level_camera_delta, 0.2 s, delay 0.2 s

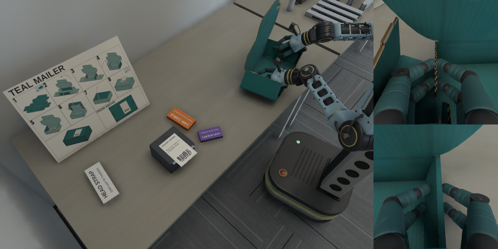R 424 819 1021, -62 68 38, 52 0 85, 14, tips 18 -15 127, 19 16 128, -19 16 128, -19 -23 129. L 294 814 815, -71 53 47, 55 0 84, 0, tips 18 6 130, 19 -6 130, -19 -6 130, -19 6 129. Base. Camera 1619, -1 81 58, 100 1 0

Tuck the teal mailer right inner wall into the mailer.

R499511501500500500499t500500499i500500500m500500500r500502499 L499503500499500500500t499479488i501532475m501530479r501470478 B500500500
